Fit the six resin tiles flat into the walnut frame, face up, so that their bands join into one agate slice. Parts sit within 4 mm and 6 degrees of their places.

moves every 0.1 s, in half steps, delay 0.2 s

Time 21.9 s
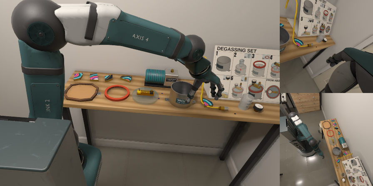C536 R556594378500600501595500531096t515488623i521606624m504606625e448524338

hold
B500500497
B501500488
B502500475
R502500499 B503500463
B504500452
B504500443
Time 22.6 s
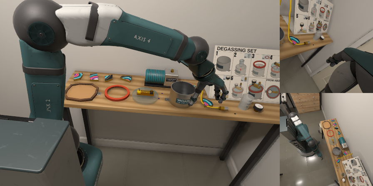C536 R560594370500600501597500524096t515488623i521606624m504606625e449524338

R500500500 B505500435
B505500429
B506500426
B506500424
B506500424
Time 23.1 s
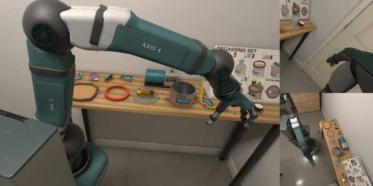C536 R570594341500600501600500499096t515488623i521606624m504606625e454524337

B505500426
R499500497 B505500431
B505500437
R500500500 B504500445
B504500455
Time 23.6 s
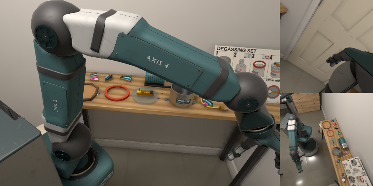C536 R571594307500600501596500472096t515488623i521606624m504606625e459524335

B503500466
B502500478
R500500500 B501500490
R499500502
hold
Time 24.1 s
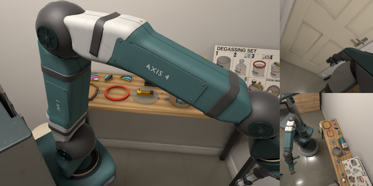C536 R569594294500600501592500461096t515488623i521606624m504606625e460524333

hold
hold
B500500500
Ri498500500m500487500
Ri496500500m500461491
Ri495500500m501444468
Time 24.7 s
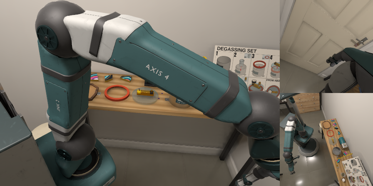C536 R569594294500600501592500462096t515488623i521606624m504603625e460524333

Rm502455454
Ri498500500m502478461
hold
Rm500499493
hold
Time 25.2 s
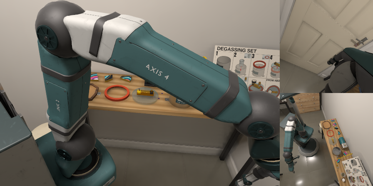C536 R569594294500600501592500462072t515488623i516605624m506544577e460524333

R500500506m500500499
R502500518502498501500
R505502540501496496500
R505504572504494489500
R502504598505492479500
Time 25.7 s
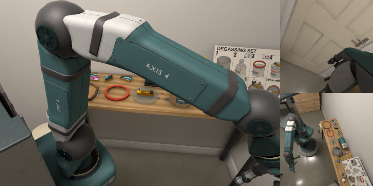C536 R570595298501600502593499463072t515488623i516605624m506544574e459524334

R499504616507492467500
R495506625510492457500
R488506629516490455500
R484508628522490459500
R483508630529490470500
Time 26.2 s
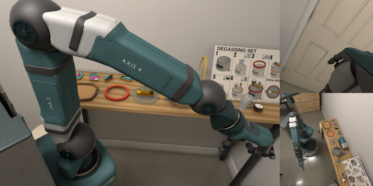C536 R570596328532594510591472469072t515488623i516606624m506544574e444524338

R481508631533488484500
R479508630536488500500
R478506632536488512500
R476506631533488520500
R474506633531490521500
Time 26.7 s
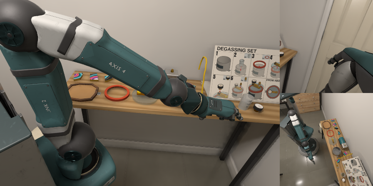C536 R565597362539583540591472469072t515488623i516606624m506544574e439524336

R472506632530490525500
R472506630523492531500
R475504629515494543500
R476504627503494552500
R478504621493496557500
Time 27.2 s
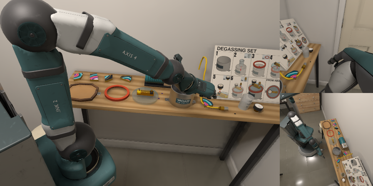C536 R557599399509579560596510473072t515488623i516606624m506544574e448523336

R478502619486498559500
R479502624481498555500
R477504623479498548500
R477506617481498536500
R481504599486498523500
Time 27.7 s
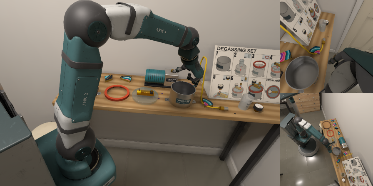C536 R550600430468582547581550469072t515488623i516606624m506544574e472528354

R487502569494498513500
R492500542
R496500518499500502500
hold
hold
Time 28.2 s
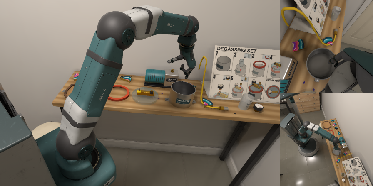C536 R548600443461581543577555467072t515488623i516606624m506544574e480534366

hold
R486498504501496498500
R468494506503494497500
R441488512509490492500
R419486515515486486500
R401484517524482479500
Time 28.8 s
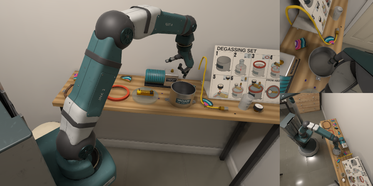C536 R543600444461581543579554470072t515488623i516606624m506544574e475531363

R391482516532480473500
R386480512534480474500
R385480509532478479500
R381480508522476486500
R377480509513474494500
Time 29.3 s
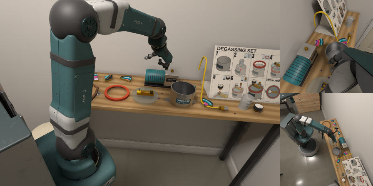C536 R515595448469576557592539498072t515488623i516606624m506544574e454524343

R375478506504474499500
R375478502499474502500
R374478497495472502500
R375478495490472505500
R377478494478472507500
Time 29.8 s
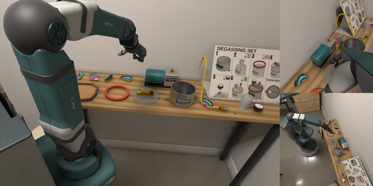C536 R483589448459573555591534523072t515488623i516606624m506544574e448524328

R381478491465470509500
R383478490457470509500
R386478487456472506500
R393480485463474504500
R402484483472476501500
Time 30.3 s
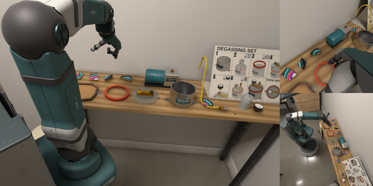C536 R453584444444580521581548535072t515488623i516606624m506544574e450524333

R427488486483480501500
R453492488492488499500
R475494493
hold
R496500501
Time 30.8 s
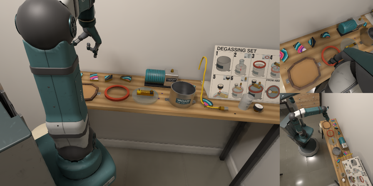C536 R434580439442581498575554539072t515488623i516606624m506544574e451523337

hold
R497502501500498500500
R494510504
R490522509502498501500
R481542519504496501500
